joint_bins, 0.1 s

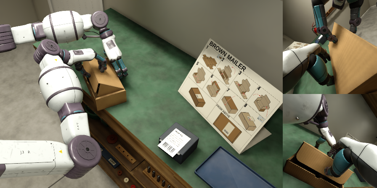R joints 72 21 -64 108 2 -103 76, 745 11 983, 28 -11 -96, 90 -31 30, 46, tips 21 24 154, 30 90 155, 6 91 155. L joints 86 16 -60 48 101 -76 -87, 872 0 914, 12 -16 -98, 26 96 -13, 69, tips 20 -13 154, 30 -103 155, 6 -102 155. Torso joints 501. Base. Camera 243 -848 1866, 46 50 -73, 73 -69 -1

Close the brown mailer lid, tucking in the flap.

126 128 126 128 127 128 130 64 127 128 127 128 128 128 128 128 128 128 128 128 128 128 128 128 148 128 128 128 128 128 128 128 128 128 128 128 128 128
